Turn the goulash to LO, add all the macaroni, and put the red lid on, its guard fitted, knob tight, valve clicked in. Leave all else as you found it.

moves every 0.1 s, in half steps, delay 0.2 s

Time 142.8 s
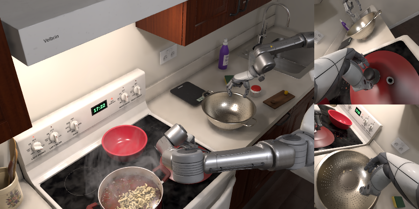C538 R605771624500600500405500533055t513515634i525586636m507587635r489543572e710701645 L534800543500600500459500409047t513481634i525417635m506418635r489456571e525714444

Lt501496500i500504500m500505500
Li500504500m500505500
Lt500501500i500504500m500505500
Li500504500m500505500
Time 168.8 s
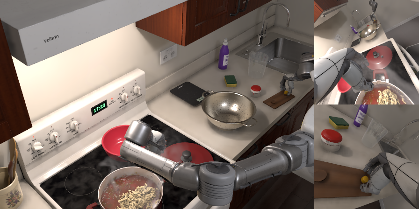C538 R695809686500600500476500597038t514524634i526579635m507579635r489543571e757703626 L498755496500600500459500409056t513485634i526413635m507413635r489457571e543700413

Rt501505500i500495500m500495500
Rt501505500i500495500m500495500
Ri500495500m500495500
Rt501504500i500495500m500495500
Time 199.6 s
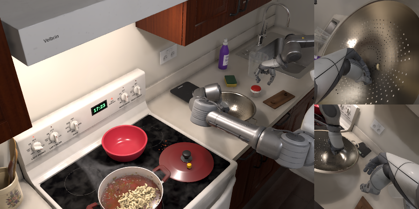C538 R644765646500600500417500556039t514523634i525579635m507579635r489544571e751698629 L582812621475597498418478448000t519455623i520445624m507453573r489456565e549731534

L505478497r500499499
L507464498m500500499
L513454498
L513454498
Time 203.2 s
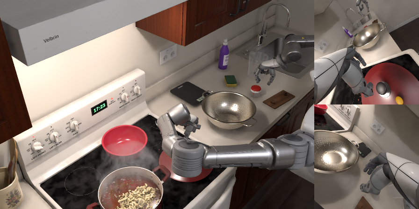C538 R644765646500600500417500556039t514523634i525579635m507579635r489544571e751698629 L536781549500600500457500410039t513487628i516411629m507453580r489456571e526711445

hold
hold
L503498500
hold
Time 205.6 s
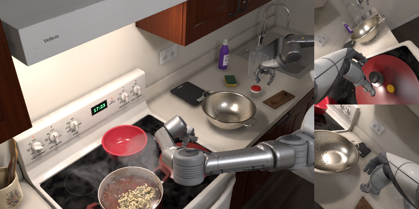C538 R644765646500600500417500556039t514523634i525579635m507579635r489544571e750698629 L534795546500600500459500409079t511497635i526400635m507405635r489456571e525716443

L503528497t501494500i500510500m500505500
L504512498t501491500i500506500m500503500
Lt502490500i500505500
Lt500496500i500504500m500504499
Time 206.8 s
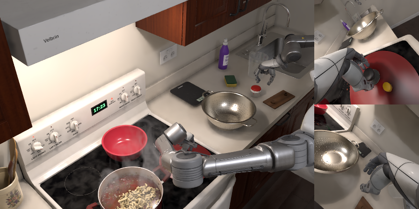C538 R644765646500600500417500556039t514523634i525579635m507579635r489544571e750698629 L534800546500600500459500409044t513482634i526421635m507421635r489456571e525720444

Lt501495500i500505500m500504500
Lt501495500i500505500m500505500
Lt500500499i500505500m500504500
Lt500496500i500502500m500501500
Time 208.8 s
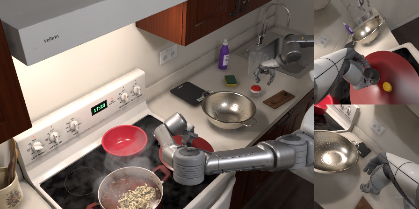C538 R644765646500600500417500556039t514523634i525579635m507579635r489544571e751698629 L534781546500600500459500409031t514475634i527428635m507428635r489454560e527711441

L490402487t503465488
L475416471500498500500t503465488
L459434452500494500500t503465488i497518494
L448460437500494500500t503465488
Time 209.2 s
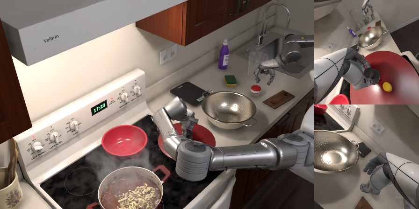C538 R644765646500600500417500556039t514523634i525579635m507579635r489544571e751698629 L531761543500600500460500408031t514475634i527428635m507428635r489454560e530702437

L439482429498494499500t503465488
L435494428498494499500t503465488
L435496428499494502500t503465488
L438496428499494502500t503465488
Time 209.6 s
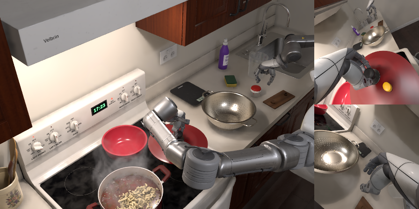C538 R644765646500600500417500556039t514523634i525579635m507579635r489544571e751698629 L518756529501600500464501407031t514475634i526428635m507428635r489454560e534701426

L438496428500494500500t503465488
L438496428500494500500t503465488
L438496428499492502500t503465488
L439498429499492502500t503465488
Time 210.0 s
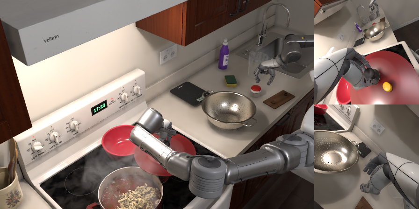C538 R644765646500600500417500556039t514523634i525579635m507579635r489544571e751698629 L501757511501600501469501405031t514475634i526428635m507428635r489454560e538701419

L439496429499494502500t503465488
L438496428499494502500t503465488
L438496428499494502500t503465488
L439496429499494502500t503465488e495504506
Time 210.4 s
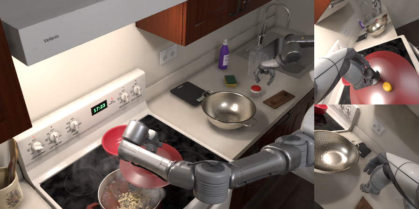C538 R643765646500600500417500556039t514523634i525579635m507579635r489544571e750698629 L487757495500600501474501403031t514475634i526428635m507428635r489454560e540702415

L441500431497494500500t503465488e494504510
L447510439499494502500t503465488
L458524451499494502500t503465488
L477536472t503465488i497519494
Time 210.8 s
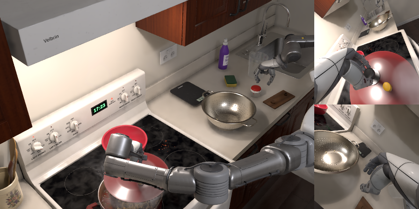C538 R643765646500600500417500556039t514523634i525579635m507579635r489544571e750698629 L475759482500600501478501402031t514475634i526428635m507428635r489454560e540703416

L495536490t503465488
L503518500t503465488
Lt503465488
Lt503465488
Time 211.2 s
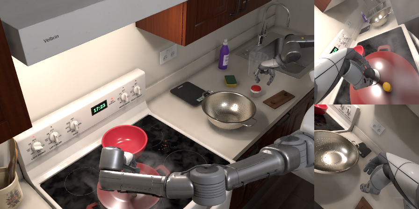C538 R643765646500600500417500556039t514523634i525579635m507579635r489544571e750698629 L471766478500600500479500402031t514475634i527428635m507428635r489454560e538706417

Lt503465488
Lt503465488
L504494501t503465488
L506494502t503465488
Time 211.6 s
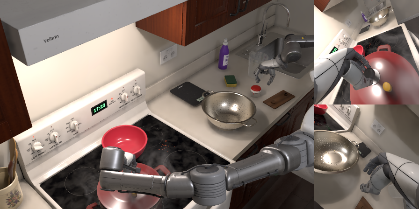C538 R643765646500600500417500556039t514523634i525579635m507579635r489544571e750698629 L471766478500600500479500402031t514475634i527428635m507428635r489454560e538706417

L506492502t503465488
Lt503465488
Lt503465488
Lt503465488
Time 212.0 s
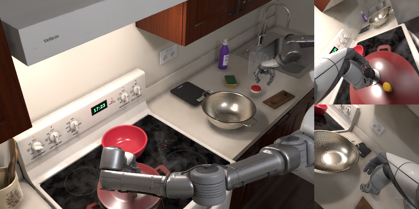C538 R643765646500600500417500556039t514523634i525579635m507579635r489544571e750698629 L472766479500600500479500402031t514475634i527428635m507428635r489454560e538706417

L504494501t503465488
L504502501t503465488
L506516500t503465488
L504524498t503465488
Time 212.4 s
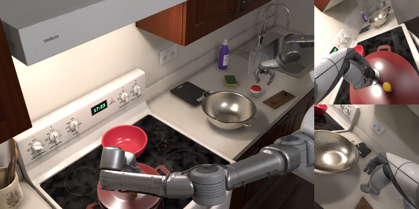C538 R643765646500600500417500556039t514523634i525579635m507579635r489544571e750698629 L472767479500600500479500402031t514475634i527428635m507428635r489454560e538706417

L504524498t503465488
L506518500t503465488
L506512500t503465488
L506514500t503465488
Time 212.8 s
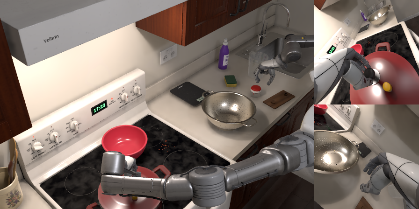C538 R643765646500600500417500556039t514523634i525579635m507579635r489544571e750698629 L472772479500600500480500402031t514475634i526428635m507428635r489454560e538708417

L503518500t503465488
L503520500t504465488
Lt504464488i497517495
Lt504464488
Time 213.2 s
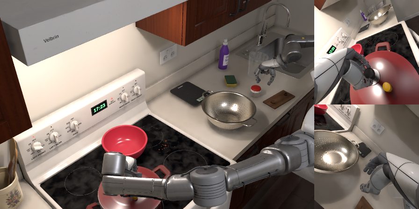C538 R644765646500600500417500556039t514523634i525579635m507579635r489544571e750698630 L472772479499600500480500402031t514476634i526428635m507429634r489454560e538708417

Lt504464488
Lt504464488
L503514497t504464488
L503506497t504464488
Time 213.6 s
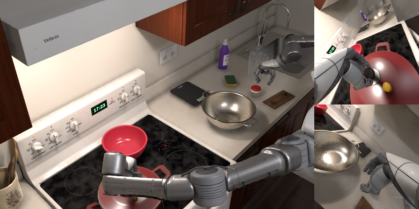C538 R644765646500600500417500556039t514523634i525579635m507579635r489544571e750698630 L472772479499600500480500402031t514475634i526428635m507429634r489454560e538708417

L503502500t504464488
L503498500t504464488
L503496500t504464488
Lt504464487
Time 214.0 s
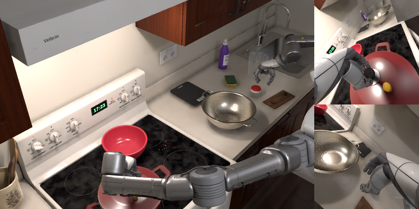C538 R643765646500600500417500556039t514523634i525579635m507579635r489544571e750698629 L472772479500600500479500402031t514475634i526428635m507428635r489454560e538708417

Lt504464487
Lt504464487
L503494500t504464487i497518494
Lt504464487
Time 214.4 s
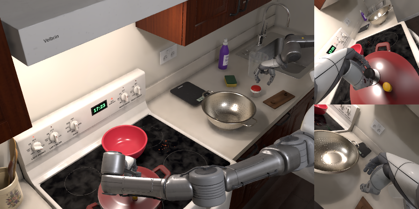C538 R643765646500600500417500556039t514523634i525579635m507579635r489544571e750698629 L472772479500600500479500402031t514475634i526428635m507428635r489454560e538708417

Lt504465487
Lt504465487
Lt504465487
L506498500t501481496i499509498m500509497
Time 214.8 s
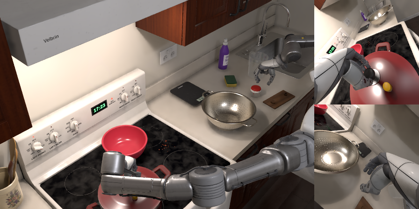C538 R643765646500600500417500556039t514523634i525579635m507579635r489544571e750698629 L472772479500600500479500402031t514475634i526428635m507428635r489454560e538708417

Lt500501500i500501500m500501500
Li500499500m500499500
L503498500
Lt500499500i500499500m500499500
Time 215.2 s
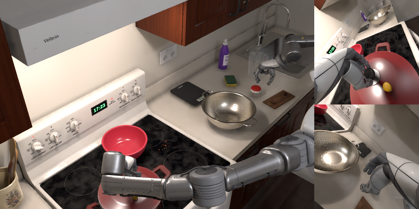C538 R644765646500600500417500556039t514523634i525579635m507579635r489544571e750698629 L472772479500600500479500402035t514478634i526427636m507427635r489454560e538708417

Lt500500499i500499500m500499500
Lt499503500i500495500m500495500r500500501
Lt499506500i499491500m500491500r500502505
Lt499507500i500490500m500489500r500501506
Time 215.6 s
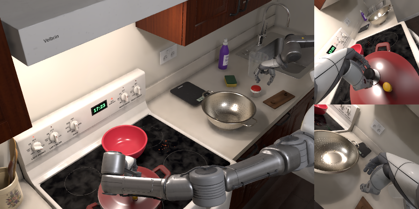C538 R643765646500600500417500556039t514523634i525579635m507579635r489544571e750698629 L472772479500600500479500402038t514479634i526424636m507425635r489454560e538708417

Lt499507500i500490500m500489500r500501506
Lt499505500i500493500r500501506
hold
Lr500501503
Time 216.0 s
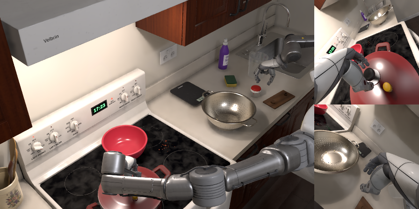C538 R643765646500600500417500556039t514523634i525579635m507579635r489544571e750698629 L472772479500600500479500402060t512487634i526411636m507411635r489456569e538708417

hold
hold
hold
L503478500t500501500i500498500m500498500
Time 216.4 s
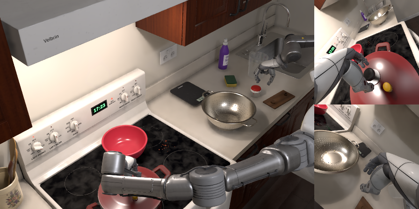C538 R643765646500600500417500556039t514523634i525579635m507579635r489544571e750698629 L472772479500600500479500402061t512488634i526411636m507411635r489457571e538708417

L504454498t499505500i500495500m500495500
L508434499t499508500i500492500m500492500
L516422503501498498500t498510500i500490500m500490500
L533422507501494498500t499509500i500491500m500491500
